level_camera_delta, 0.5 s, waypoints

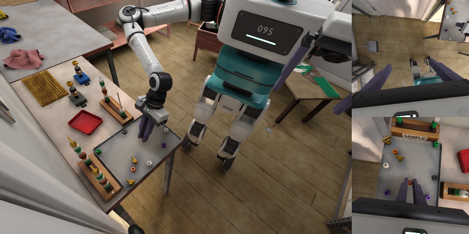R -86 626 370, -26 93 -27, -72 0 70, 16. L 338 274 294, 0 100 0, -87 0 49, 128. Base. Camera 667, 6 79 61, 100 -8 0

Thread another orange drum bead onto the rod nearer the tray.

R472417553500500500497 L500500501
